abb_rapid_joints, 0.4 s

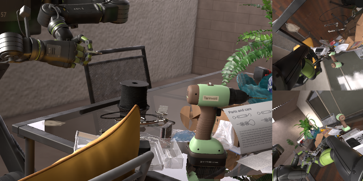R joints 31 34 -24 96 106 -55 25, 471 -69 255, -33 92 -22, 94 34 3, 13, tips 15 27 124, 15 67 125, 6 44 74, -10 40 66, -21 39 59. L joints 81 16 -96 122 25 -98 -72, 467 8 241, 100 2 3, -4 13 99, 0, tips 19 -36 106, 19 -53 108, 6 -45 62, -10 -43 56, -22 -41 51. Torso joints 366. Camera 1435 -1062 481, -57 78 -24, 80 60 7
T_ROB_R: MoveAbsJ [30.8,34.2,-23.7,96.4,105.6,-55.5,24.6], vmax, fine, tool0;
T_ROB_R: g_MoveTo 12.6;
T_ROB_R: Set_thumb [15.0,27.4,124.2];
T_ROB_R: Set_index [15.3,66.6,125.2];
T_ROB_R: Set_middle [6.4,43.5,74.2];
T_ROB_R: Set_ring [-9.9,39.9,65.9];
T_ROB_R: Set_little [-21.0,38.7,59.4];
T_ROB_L: MoveAbsJ [81.0,16.3,-96.1,121.8,24.6,-98.3,-71.6], vmax, fine, tool0;
T_ROB_L: g_MoveTo 0.0;
T_ROB_L: Set_thumb [19.0,-35.9,106.5];
T_ROB_L: Set_index [18.9,-52.6,108.3];
T_ROB_L: Set_middle [6.4,-45.3,62.3];
T_ROB_L: Set_ring [-10.3,-43.1,55.6];
T_ROB_L: Set_little [-21.9,-41.5,50.9];
Set_torso [365.9];

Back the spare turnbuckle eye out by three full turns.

T_ROB_R: MoveAbsJ [38.8,41.7,-33.9,99.5,101.2,-60.5,80.8], vmax, fine, tool0;
T_ROB_R: g_MoveTo 12.4;
T_ROB_R: Set_thumb [14.9,27.7,124.9];
T_ROB_R: Set_index [15.0,66.7,125.0];
T_ROB_R: Set_middle [6.3,43.6,74.0];
T_ROB_R: Set_ring [-10.0,40.0,65.8];
T_ROB_R: Set_little [-20.7,38.8,59.0];
T_ROB_L: g_MoveTo 0.3;
T_ROB_L: Set_thumb [20.8,-47.8,99.5];
T_ROB_L: Set_index [21.3,-42.5,102.1];
T_ROB_L: Set_middle [6.4,-45.4,62.3];
T_ROB_L: Set_ring [-10.6,-43.5,55.4];
T_ROB_L: Set_little [-21.4,-41.1,51.3];
